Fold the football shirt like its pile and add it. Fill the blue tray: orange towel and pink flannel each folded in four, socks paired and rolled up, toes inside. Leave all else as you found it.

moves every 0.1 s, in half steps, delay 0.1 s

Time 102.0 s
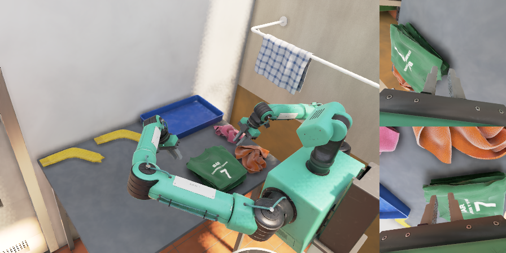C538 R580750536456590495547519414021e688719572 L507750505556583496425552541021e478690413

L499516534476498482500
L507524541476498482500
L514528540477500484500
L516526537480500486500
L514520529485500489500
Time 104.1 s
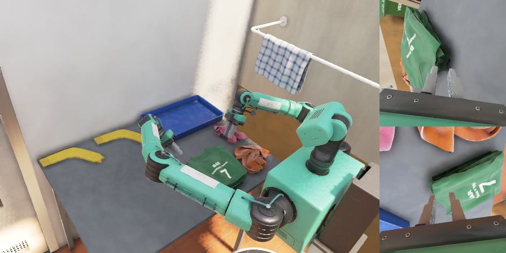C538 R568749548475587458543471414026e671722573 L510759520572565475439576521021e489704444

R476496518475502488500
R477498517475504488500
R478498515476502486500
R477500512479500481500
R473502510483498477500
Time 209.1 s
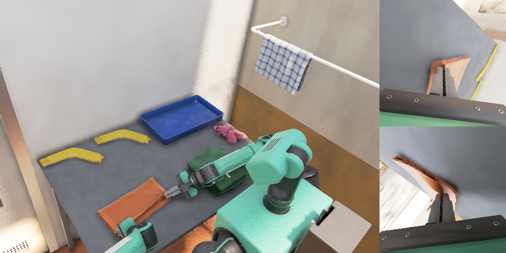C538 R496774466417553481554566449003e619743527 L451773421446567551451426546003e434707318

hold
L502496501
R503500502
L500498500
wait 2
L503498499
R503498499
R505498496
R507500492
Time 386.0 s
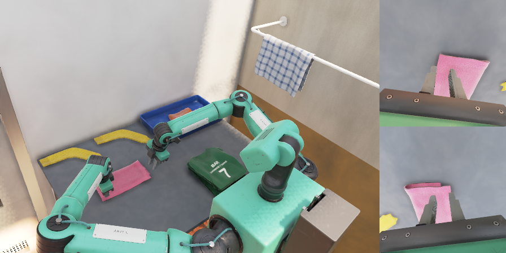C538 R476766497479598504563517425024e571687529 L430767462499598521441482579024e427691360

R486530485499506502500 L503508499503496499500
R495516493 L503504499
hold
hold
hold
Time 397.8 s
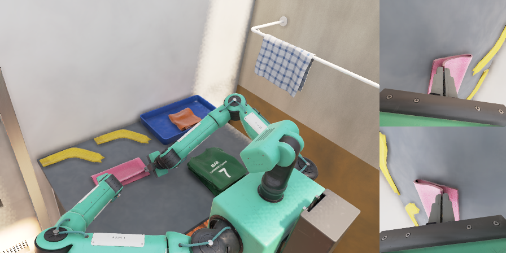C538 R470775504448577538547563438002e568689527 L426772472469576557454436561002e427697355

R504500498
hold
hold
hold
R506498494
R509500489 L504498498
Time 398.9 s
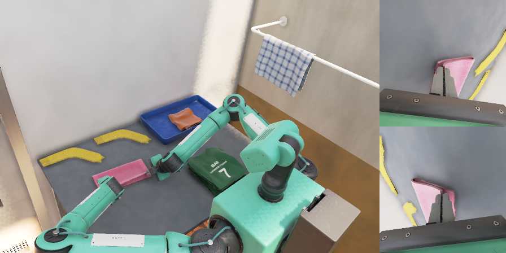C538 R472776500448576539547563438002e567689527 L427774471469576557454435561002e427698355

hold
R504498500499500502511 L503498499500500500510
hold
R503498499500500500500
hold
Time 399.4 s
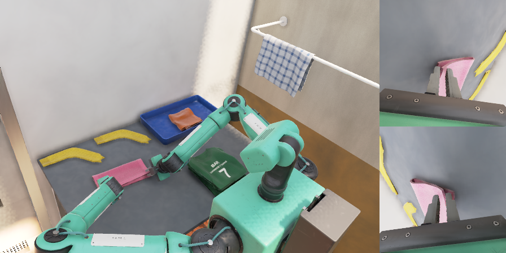C538 R472776500448576538547563438013e568690527 L427774471469576557454435561012e427698355

hold
hold
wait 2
R509488496 L506488494
R515480490 L510480487
R518474489 L513474485
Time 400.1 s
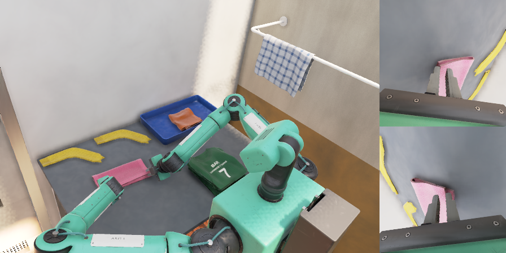C538 R473775500448576539547563438013e568689527 L427773470469576557454435561012e427697354

R516476488 L513478485
R510486494 L508486491
hold
hold
hold
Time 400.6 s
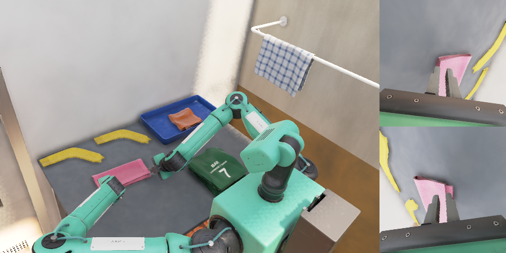C538 R475771498448576539547563438013e570686528 L429769468469576557454435561012e427696350

R509488505500496496538e505482499 L500494500496506502522
R516476512499490493500 L499488502492512502500
R523466520499486490500 L498482503486518504500
R527462525498482487500 L497480505484524504500e502466513
R529458526497480485500 L495480504484524504500e503466518
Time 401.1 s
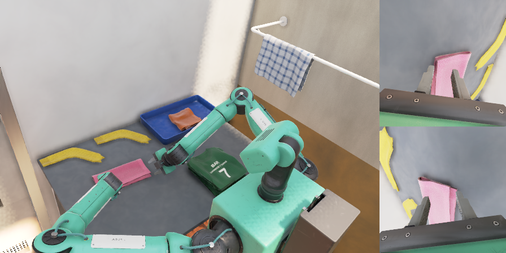C538 R478766501450579534555560442051e574681529 L428767468473580554463440570034e428693351

R531458527497482485500 L494482503483524506500e503470520
R533462528497482485500 L496484502483526506500e503474520
R534464529497480485500 L495484504484526504500
R534466529496480486500 L495488504482526503500
R534466529496482486500 L494488506483526506500
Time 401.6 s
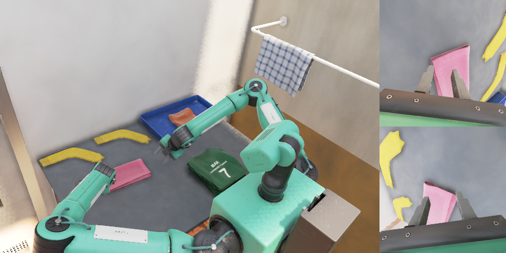C538 R487755510457587522575549454051e590670532 L426763470483588545487453587034e429684357

R537470528496482484500 L496490507483524506500
R537470528497480485500 L497492505483524506500
R538474531497480485500 L497492505483526506500
R538476531497480485500e533498507 L497494505484526504500
R539478532499482486500e532496504 L494498506486526501500
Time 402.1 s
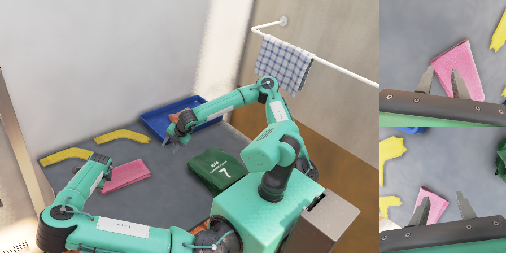C538 R496748518466593513587537467051e600668535 L424761471487593535509466594034e429682362

R539480532501482487500 L494498506488528500500
R542480531502482488500 L496500507491530500500
R544480532501482489500 L496500507494530499500
R543482534501480489500 L497502505495530497500
R545482535502480488500 L498502508493530496500e500508525
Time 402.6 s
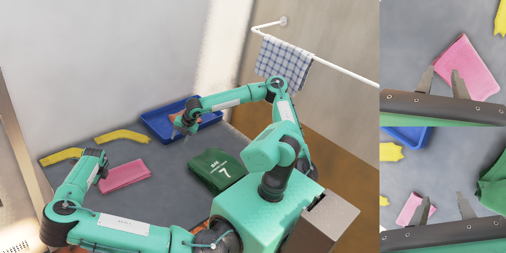C538 R507743527474596509595527483051e610668536 L423761473496596528534474590034e429684367

R545482535502482488500 L496504507492530498500
R546484536502482488500 L496504507492530498500
R548486537502482488500e525500500 L498508508492530498500
R548486537502482488500e523498499 L497508510492530498500
R548488537502482488500 L496508507492530498500
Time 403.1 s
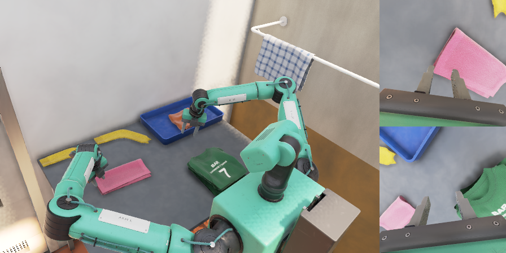C538 R520739538485599507599515503051e621668537 L421764476507598520560480577034e429687375

R548488537502482488500 L498508508494530499500
R546490533501484489500 L498510508494526499500
R541492528500486491500 L499510506495522497500
R531496522502490492500 L497508505497518498500
R523496516501492494500 L499506502497512501500
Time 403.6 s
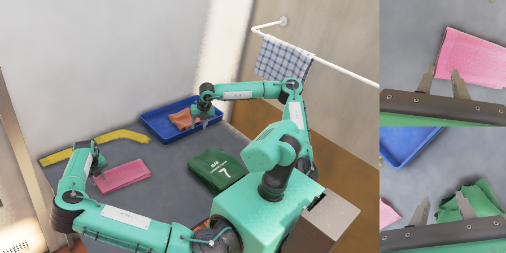C538 R531737547493600507598506517051e627670537 L420766478513598512576482563034e429690381

R512498507 L500502500497506501500
R506498501
hold
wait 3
R499498497
L499498497
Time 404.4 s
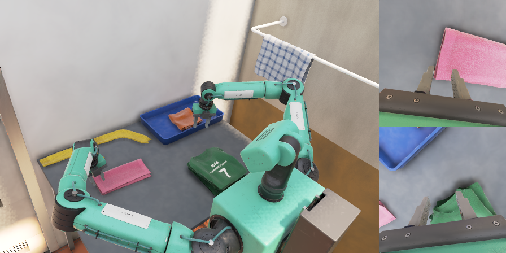C538 R533737548494600507598504519051e629670537 L420767478514599510578483560034e430691383

hold
hold
hold
L503500499
L502504501500502500500
L501508503
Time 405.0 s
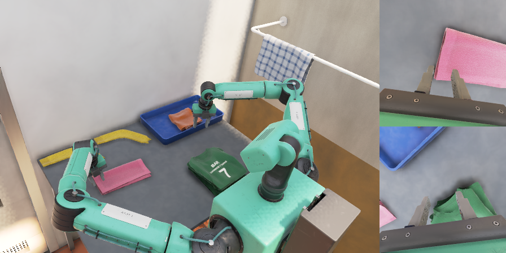C538 R533737548494600507598504519051e629670537 L420768478514599510578483560034e430691383

L502510504502502501500
L502510504502502501500
L501508503501502498500
L501508503501502498500
L502508501500502500500
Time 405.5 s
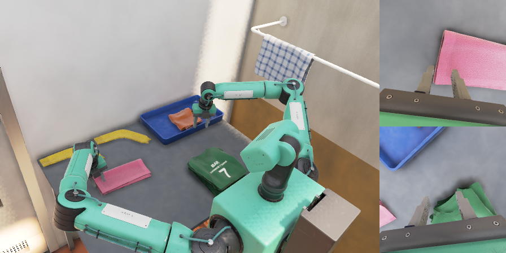C538 R533737548494600507598504519051e629670537 L420771480514598511579482558034e430693384

L502508501
L502508501500502500500
L502510501500504500500
L503510499
L501508498e502502508
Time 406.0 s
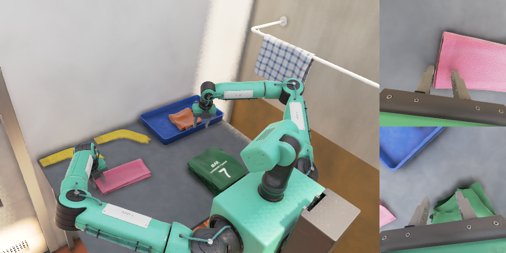C538 R533737548494600507598504519051e629670537 L420774480515598510581482556034e430695386

L501508498
L501508498
L501510498
L501510498
L501510498
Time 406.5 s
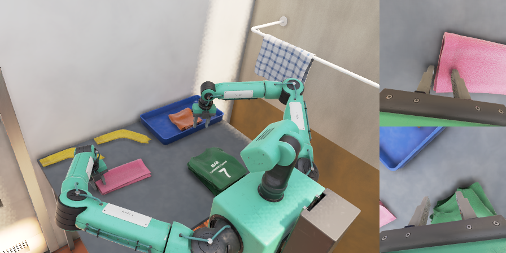C538 R533737548494600507598504519051e629670537 L420777480515598510581482556034e430696387

L501508498
L501498498
hold
hold
hold
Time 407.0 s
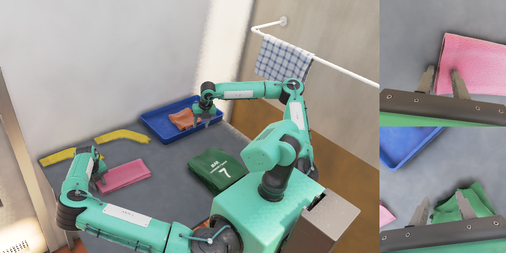C538 R533737548494600507598504519051e629670537 L420777480515598510581482556034e430696387

hold
hold
L501498498500500500484
hold
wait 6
L501500498502500501491
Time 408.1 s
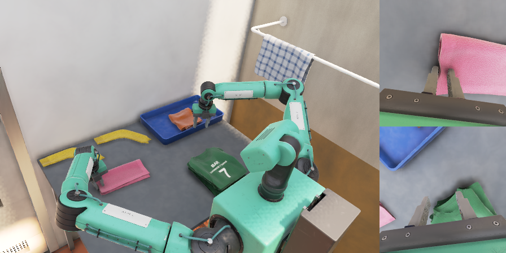C538 R533737548494600507598504519051e629670537 L420777480515598510581482556019e430696387

L501500498502500501491
L503500499500500500492
L503502499500500500495
L503502499500500500495
L502506497
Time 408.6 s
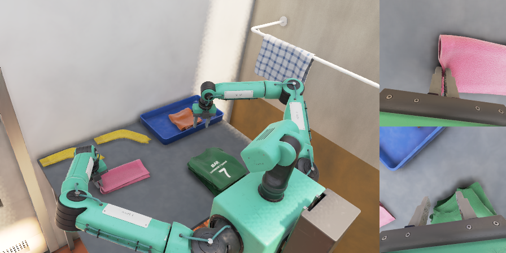C538 R533737548494600507598504519051e629670537 L420777481514598511581482556006e430696386

hold
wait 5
L504494498496500502500
L507480499494502506500
L511464504492504509500
L517452510491504511490
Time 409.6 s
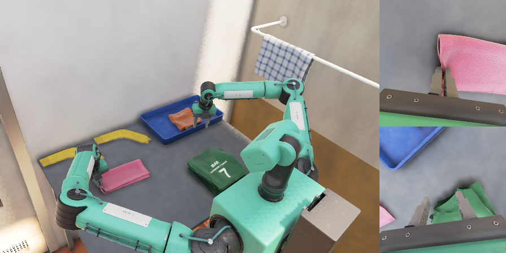C538 R533737548494600507598504519051e629670537 L420775481512599509581485556005e430695387

L523448513490504513500
L524452514488502516500
L525456517487500518500
L530458520487500518500
L533462519488500516500e528464548
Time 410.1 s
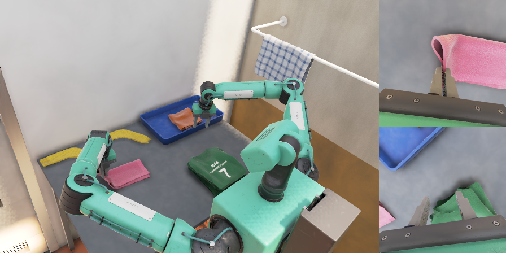C538 R533737548494600507598504519051e629670537 L426763484499600499584502555004e434685394

L535468520487500518500
L536474521486502520500
L539478525488502521500
L539482525488500521500
L542486524485500522500
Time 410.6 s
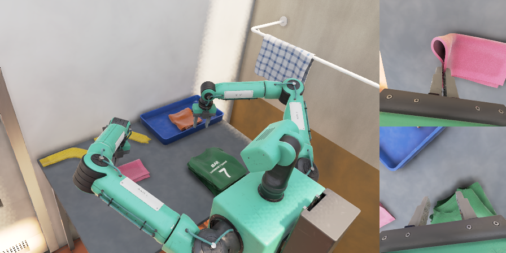C538 R533737548494600507598504519051e629670537 L436755491482597488582522553005e442676407

L542492524485500522500
L542498524486500520500
L542506524487500518500
L540514523490500517500
L538520522490500517500e550514561
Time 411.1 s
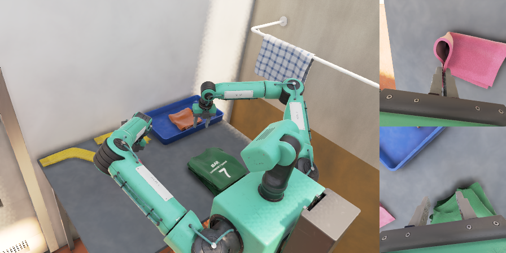C538 R533737548494600507598504519051e629670537 L448754499462589474575545549005e456675426

L536524521489500519500
L535526520490502517500
L533528519489502515500
L531532518490500513500
L530536517493500512500
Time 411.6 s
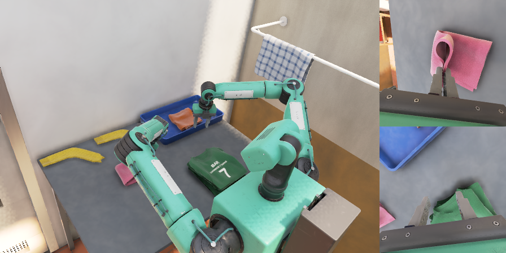C538 R533737548494600507598504519051e629670537 L458762505449579466567561543005e470681441

L524534511493500512500
L520530509494500510500e532544529
L515522506495500509500e520544521
L510518503496500507500e513540514
L504508500
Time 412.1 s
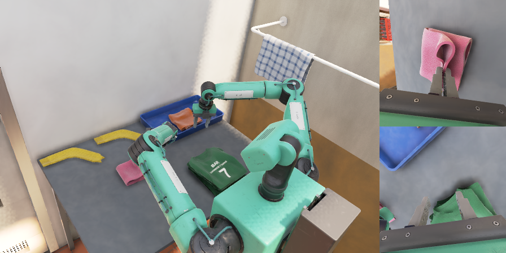C538 R533737548494600507598504519051e629670537 L464770509442572462561569539005e476691447

hold
hold
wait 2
L498498496
hold
hold
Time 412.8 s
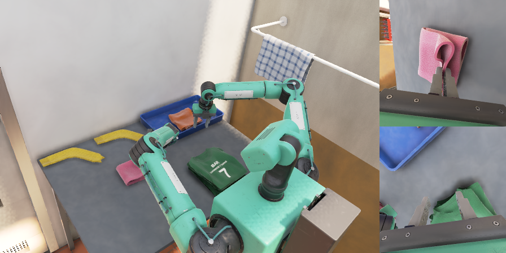C538 R533737548494600507598504519051e629670537 L464771509442572462560570539005e476691447

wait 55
L504498500
L510498503
L508498502
hold
L502500497
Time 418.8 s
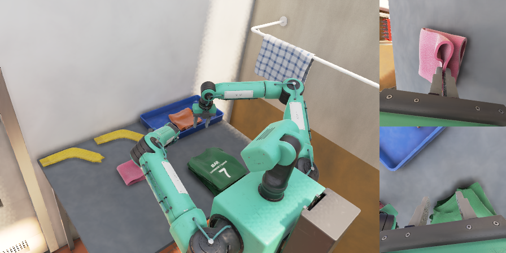C538 R533737548494600507598504519051e629670537 L465771510442572462560570539005e477692448

hold
hold
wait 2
L499498497500500500510
hold
hold
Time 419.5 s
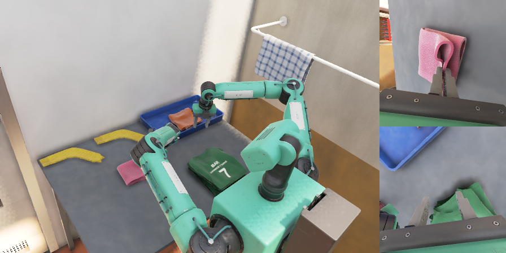C538 R533737548494600507598504519051e629670537 L465772510442572462560570539015e477692448

hold
hold
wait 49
L508486502
L516476509
L521472512
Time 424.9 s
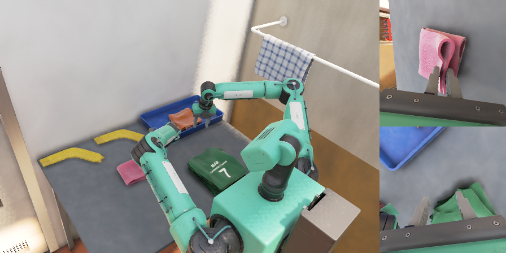C538 R533737548494600507598504519051e629670537 L466770510442572462560570539015e478692448

L519474511
L511482504
hold
hold
hold
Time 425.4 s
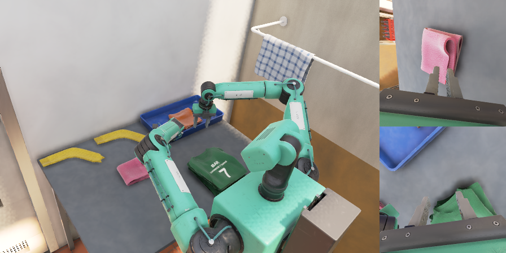C538 R533737548494600507598504519051e629670537 L469766512442572462560570539015e481690450

R499498497500500500496 L494482494506500494522
L486462492510498487500
R497496494 L474448485514496480500
R495498493 L465446477518494476500
R489500491500496500500 L453452469520494477500
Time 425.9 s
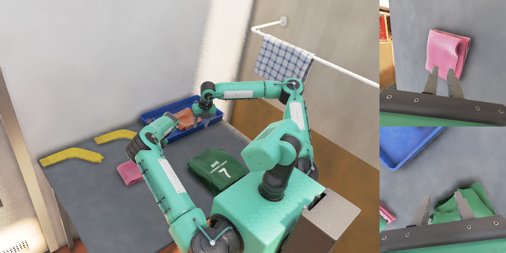C538 R532737548494600507598504519047e628670537 L464756510453582468568557547037e469681441

R484500488499494502500 L446460465521496480500
R477502487501494503500 L439468458522496482500
R469506485501492503500 L433472452522496482500
R460508482498492503500 L428476448522496482500
R456508480498492503500 L430480449521496484500e440494411
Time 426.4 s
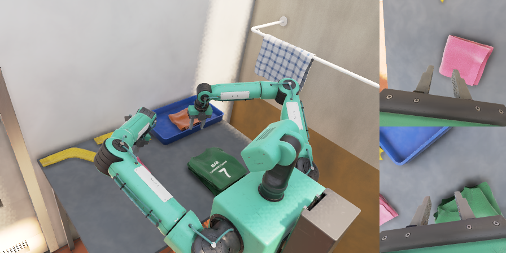C538 R526738545492600506597506525047e624670538 L449748500468593483573535558037e453675422

R452510475498490503500 L433484452517496487500e452498422
R447512472497488505500 L438486455513496489500
R438518467496484507500 L439486458512496491500
R429522459496484507500e435514497 L439488458511496493500
R420522454496484507500e425514494 L439488458509496492500
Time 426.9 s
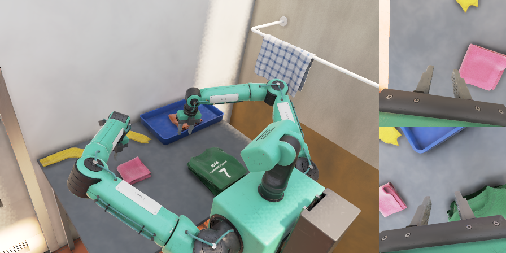C538 R511743538487599501593511536047e612673538 L431744488479598496574518565037e439674400

R417526452494484506500e422520492 L440490459509498492500
R415528451493484508500 L442492460510498494500
R418532451495484509500 L446494462510496494500
R423532454496486507500 L450494467510496494500
R428532457494488506500 L452496468511496497500
